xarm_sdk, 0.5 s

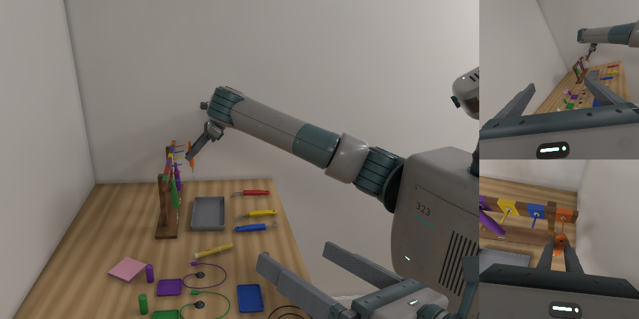R 359 -900 952, 60 -23 -76, -36 -93 0, 24. L 490 22 1172, 21 -97 -7, -94 -19 -29, 128. Base. Camera 744 345 1495, -40 -83 -40, -90 43 1
right.set_servo_cartesian([358.7, -899.9, 952.3, 179.8, -40.4, -20.9])
right.set_gripper_position(158)
left.set_servo_cartesian([490.2, 21.5, 1172.0, -104.0, -72.9, -154.2])
left.set_gripper_position(850)
base.move(0.0, 0.0, 0.0)

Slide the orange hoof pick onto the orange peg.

right.set_servo_cartesian([380.5, -908.4, 948.3, 179.9, -40.4, -20.9])
right.set_gripper_position(78)
left.set_servo_cartesian([490.2, 21.8, 1172.0, -103.6, -72.9, -154.6])
base.move(-0.1, 0.0, 0.0)
